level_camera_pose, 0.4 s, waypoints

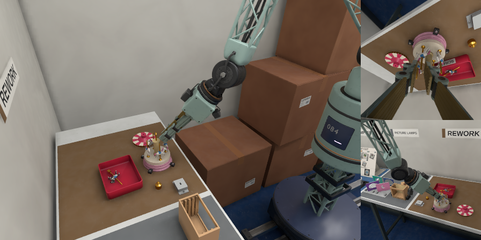R -52 543 740, -60 79 14, -22 0 -97, 18. Camera 668, 0 54 84, 100 0 0
R487636435440579514478500403018

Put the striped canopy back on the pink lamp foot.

R487627435440579514478500403018
